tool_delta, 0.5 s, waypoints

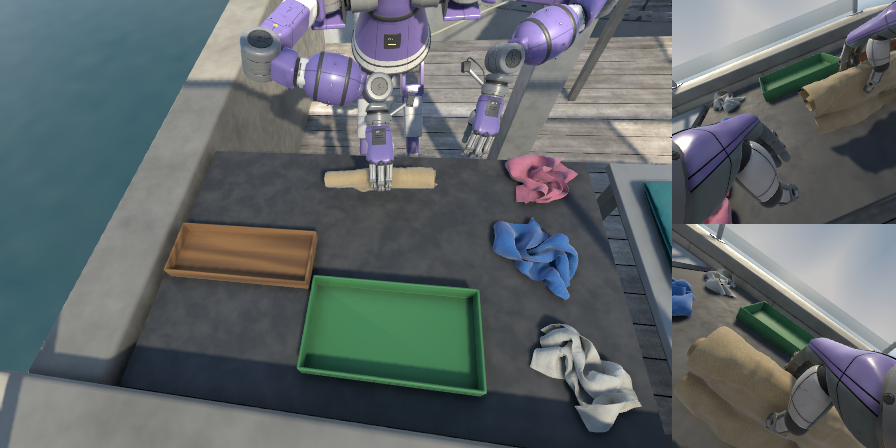R 53 740 591, 3 98 -18, -7 -17 -98, 47, tips 16 16 124, 21 79 126, 4 79 125, -13 76 122. L 279 745 691, -24 97 2, 9 0 100, 32, tips 14 -23 124, 21 -71 126, 4 -71 125, -13 -71 122. Base. Camera 1647, -9 85 52, 99 11 0

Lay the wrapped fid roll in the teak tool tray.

R500500500500500500485t500508499i500496500m500498500r500497500 L500501500500500500501t500500500i500500500m500500500r500501500 B500500500
